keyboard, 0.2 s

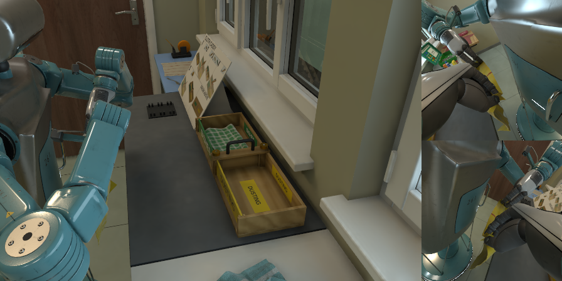R -307 491 687, -36 93 -8, -22 0 97, 0, tips 15 43 122, 21 55 124, 4 56 123. L -345 491 853, -36 93 -8, -23 0 97, 0, tips 15 -42 122, 20 -56 124, 4 -54 124. Base. Camera 735, -1 51 86, 100 2 0

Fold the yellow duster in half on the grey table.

R> a3 f28 s1 L> a3 f28 s1 j1
